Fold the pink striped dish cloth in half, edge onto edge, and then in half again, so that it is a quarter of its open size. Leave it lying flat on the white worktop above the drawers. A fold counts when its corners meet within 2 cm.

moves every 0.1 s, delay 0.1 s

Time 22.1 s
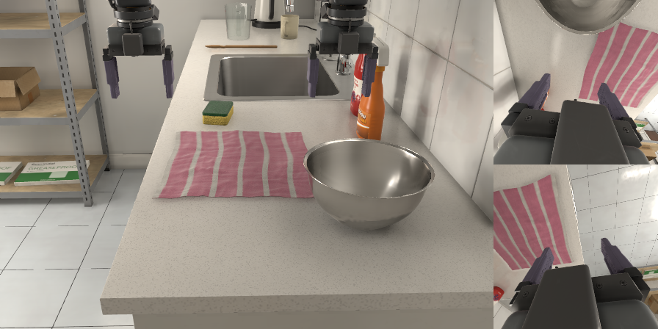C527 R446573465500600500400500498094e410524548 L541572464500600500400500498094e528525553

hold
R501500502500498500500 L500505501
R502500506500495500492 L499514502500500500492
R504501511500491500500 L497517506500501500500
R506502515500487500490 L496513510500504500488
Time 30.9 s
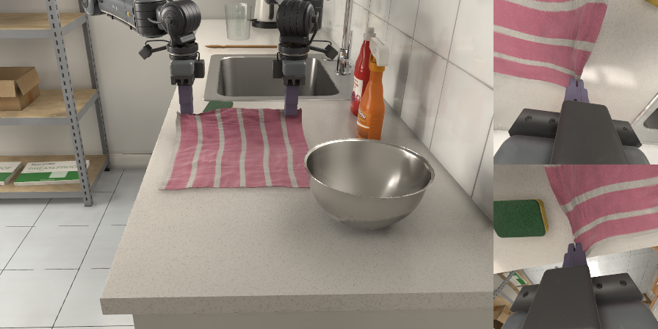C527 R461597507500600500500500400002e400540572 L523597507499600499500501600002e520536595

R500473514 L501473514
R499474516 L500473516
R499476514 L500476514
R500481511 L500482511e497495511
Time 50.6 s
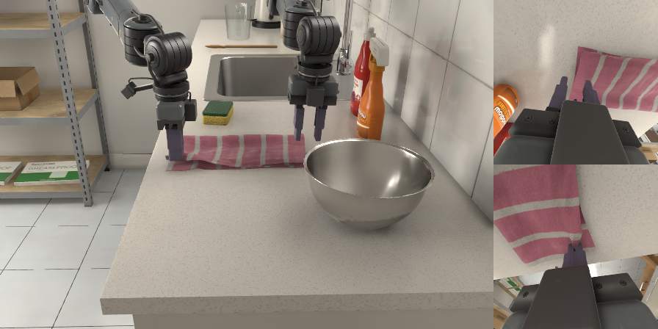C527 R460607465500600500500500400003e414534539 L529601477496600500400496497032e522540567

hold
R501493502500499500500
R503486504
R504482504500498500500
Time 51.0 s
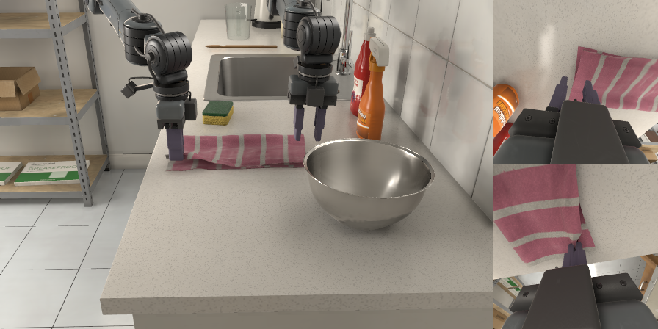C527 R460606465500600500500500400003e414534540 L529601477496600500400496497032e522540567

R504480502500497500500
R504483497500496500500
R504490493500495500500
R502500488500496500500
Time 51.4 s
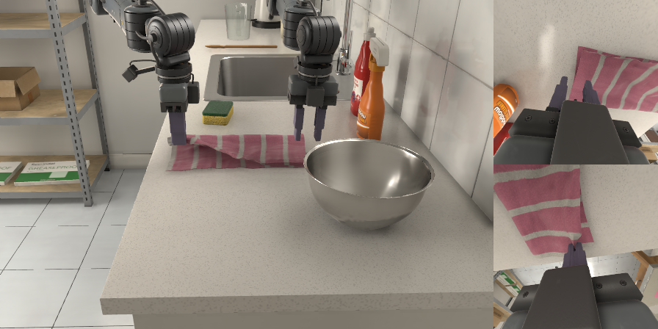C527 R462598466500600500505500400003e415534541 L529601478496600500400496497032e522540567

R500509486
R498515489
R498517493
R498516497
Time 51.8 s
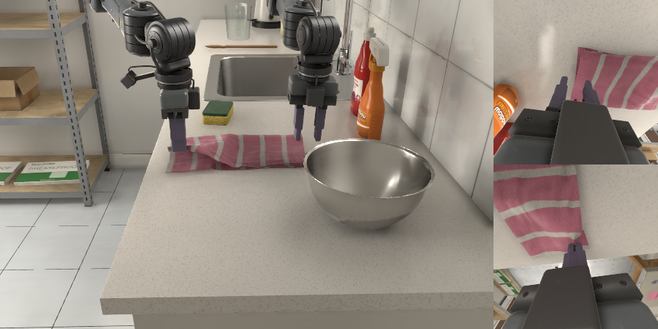C527 R462601460500600500508500400003e416532536 L529601477496600500400496497032e522540567

R498513499
R499508499
hold
R500500500
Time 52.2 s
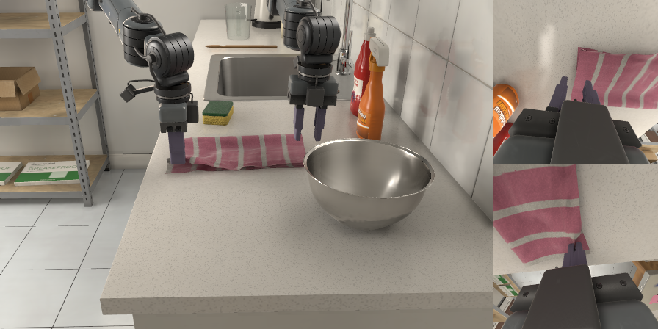C527 R462606459500600500508500400003e415531534 L529601478496600500400496497032e522540567

hold
hold
hold
R501493503
R502485506
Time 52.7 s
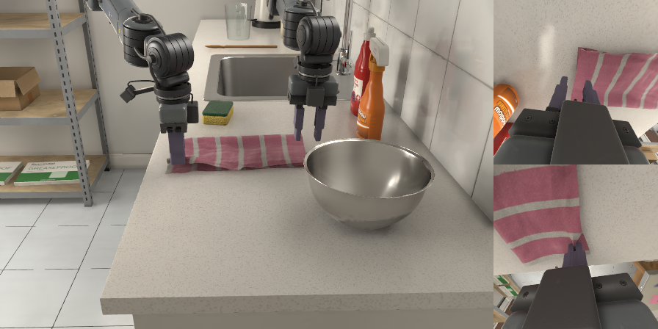C527 R462606459500600500508500400003e415531534 L529601477496600500400496497032e522540567

R504479505500499500500
R504477502
R504479498500497500500
R503487494501495500500
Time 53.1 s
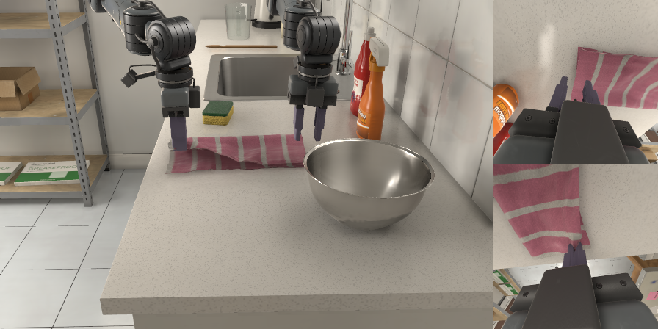C527 R463598461500600500509500400003e416533537 L529601478496600500400496497032e522540567

R501501489501495500500
R499514486500497500500
R497520489
R497521493
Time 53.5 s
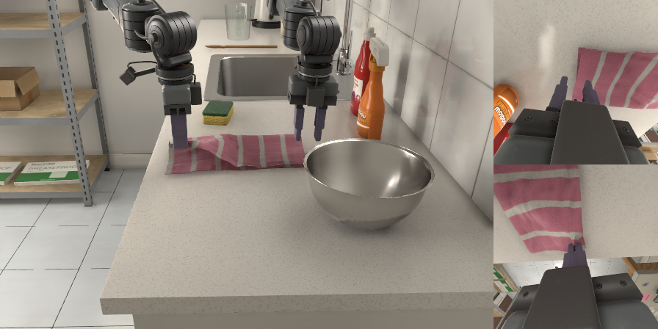C527 R464598457500600501515501401003e418530532 L529601477496600500400496497032e522540567

R497518496
R498515498499500500514
R499508499
hold
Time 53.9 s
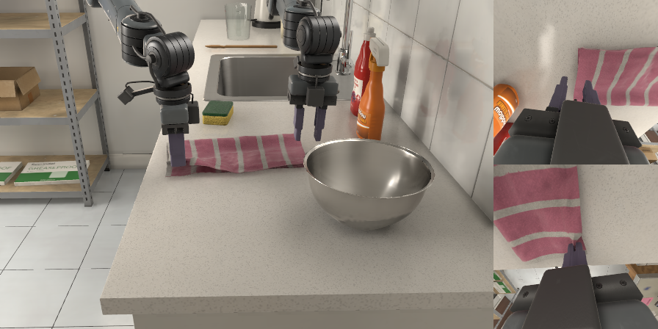C527 R463606455500600500515500401003e417529529 L529601477496600500400496497032e522540567

hold
hold
hold
R500501500500500500512
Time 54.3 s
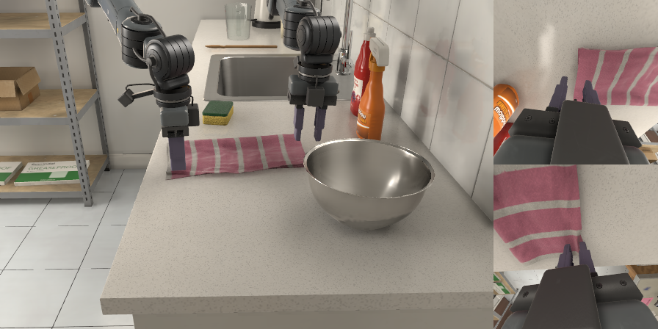C527 R462606455500600500515500401017e417529529 L529601477496600500400496497032e522540567

R501504495
R502506489500500500503
R502506486
R502505486
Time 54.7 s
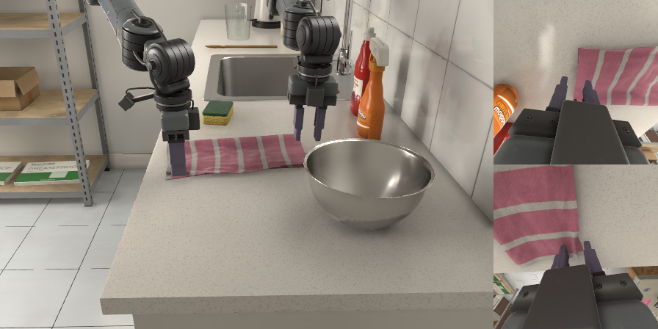C527 R463608453500600500515500401032e418527526 L529601478496600500400496497032e522540567

R502503487
R502501488
R502503490500500500500
R501503492
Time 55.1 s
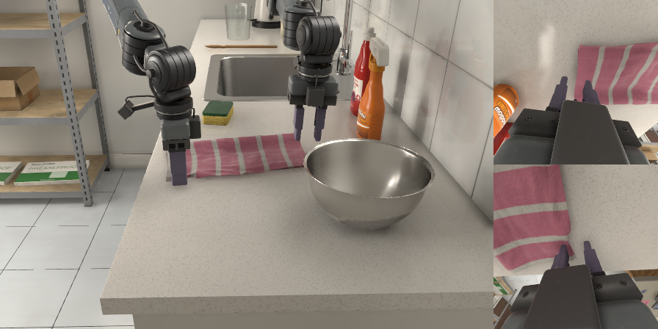C527 R464609447500600500515500401032e421521519 L529601477496600500400496497032e522540567

R501494496
R500484500500500500508
R498476502
R496472502500500500523
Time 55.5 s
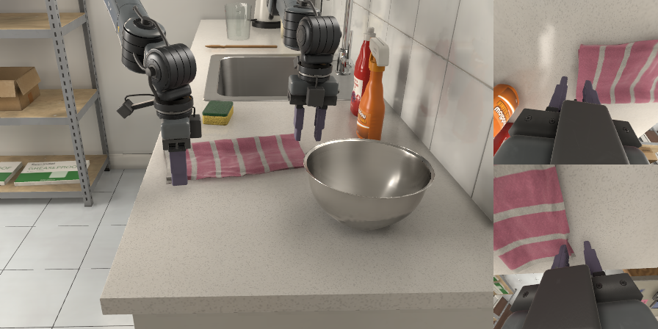C527 R464607445500600500515500401032e421520517 L529601477496600500400496497032e522540567

R490472505
R483474509500501500530
R477477513
R473479516501501500516
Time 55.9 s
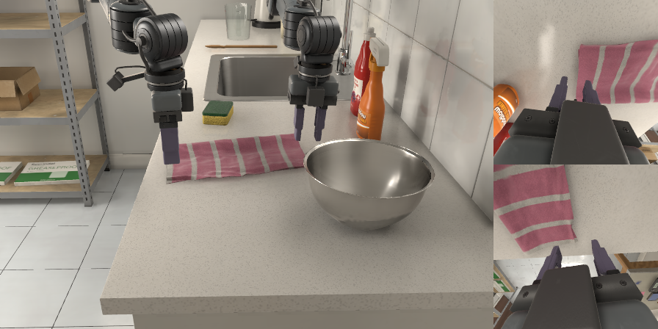C527 R460594447500600500515499401067e418526525 L529601477496600500400496497032e522540567

R470480518
R467481519500501501512
R464483520500502501500
R463484521e496511531
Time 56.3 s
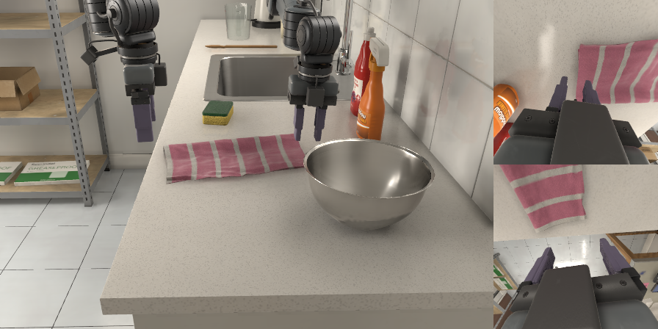C527 R447585454500600499514499401094e415533537 L529601477496600500400496497032e522540567

R463485522501501500500
R462487523501502500500
R463489522
R465492520500501501500
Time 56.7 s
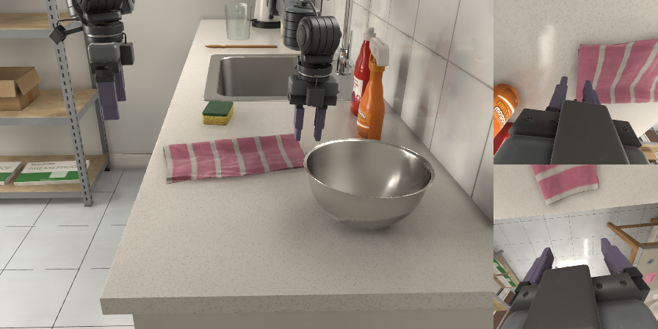C527 R430578464500600500511500401094e414537550 L529601477496600500400496497032e522540567

R473495515500501501500
R481497510500501500500
R491499505
hold
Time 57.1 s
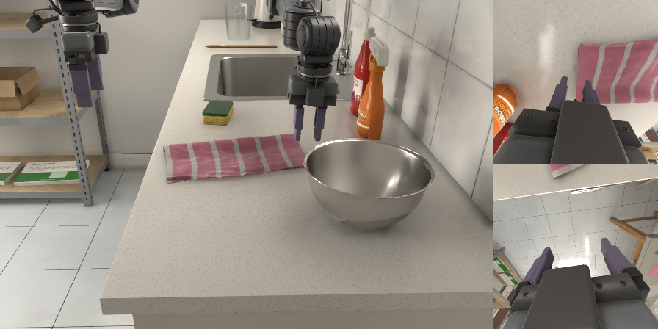C527 R418576471500600500509500400094e415538558 L529601478496600500400496497032e522540567

R500500500
hold
hold
L499501499500497500500
L498501497500494500500
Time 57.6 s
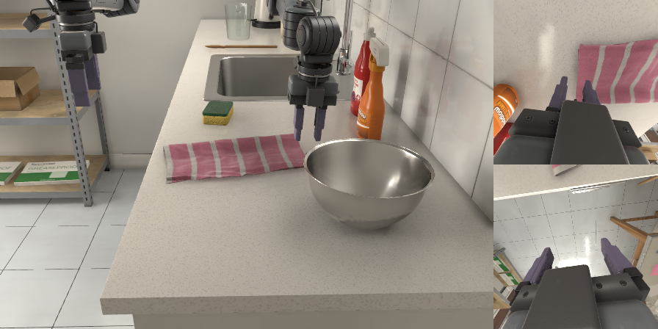C527 R417576471500600500509500400094e415538558 L529601477496600500400496497032e522540567

L496503495500491500500
L495508495500489500500
L495515496500490500500
L497521498500494500500
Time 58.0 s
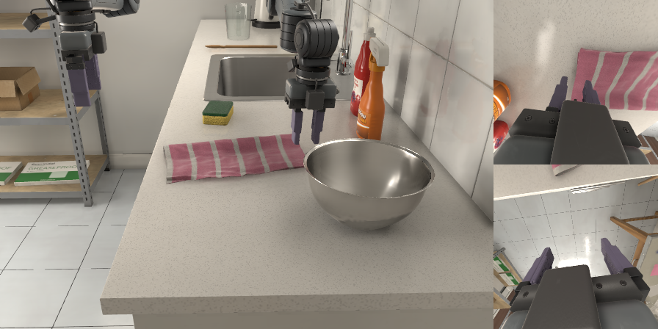C527 R417576471500600500509500400094e415538558 L528603476496600500401496484032e521539565

L499519499499497500500
L500513499
L500506500500500500500
hold
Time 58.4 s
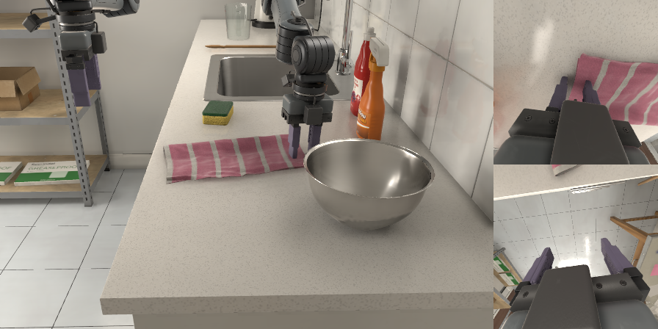C527 R417576471500600500509500400094e415538558 L527610475496600499403496478032e519539563

L500503500500500500492
hold
hold
hold
hold
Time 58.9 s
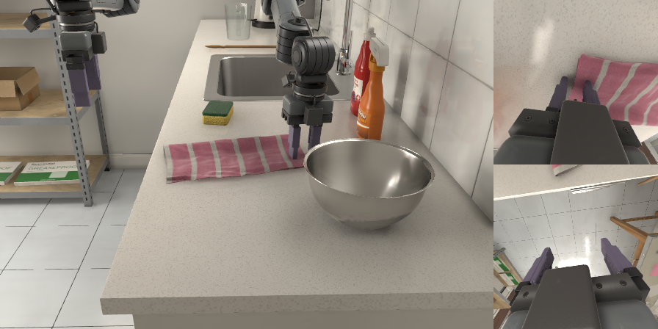C527 R418576471500600500509500400094e415538558 L527610475496600499403496478032e519539563

hold
L500503501500501499494
L498503501
L497503501500500500493
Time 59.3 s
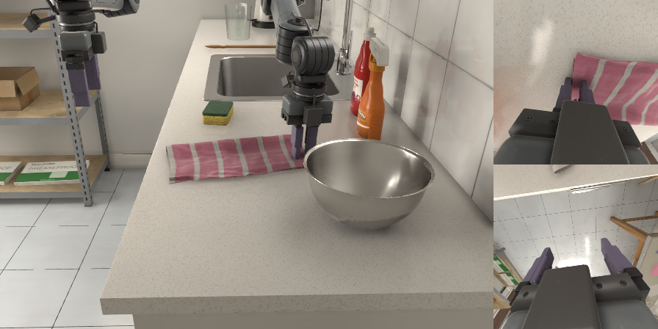C527 R417576471500600500509500400094e415538558 L527610475496600499402496478018e518539563

L495503500
L493503500501500500495
L493503501
L494503501
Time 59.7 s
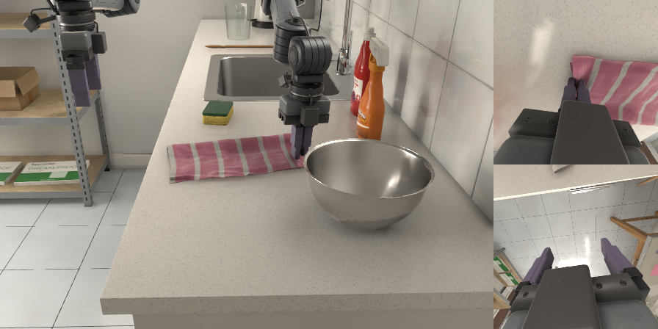C527 R418576471500600500509500400094e415538558 L525610474496600499403496478007e518539562

hold
hold
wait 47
L498502502
L496495501500500499500
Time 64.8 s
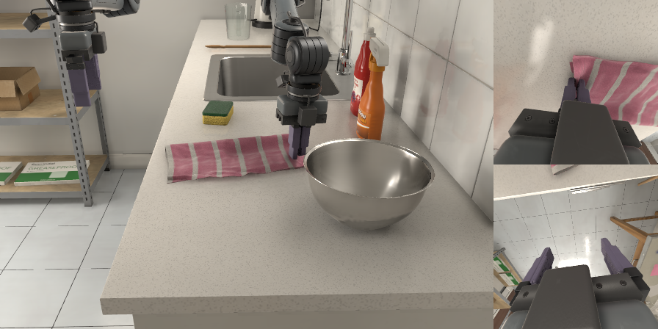C527 R418576471500600500509500400094e415538558 L524610474496600499403496478007e518539562

L495486500501500497500
L496480499501500497495
L496481499500500498500
L496489500
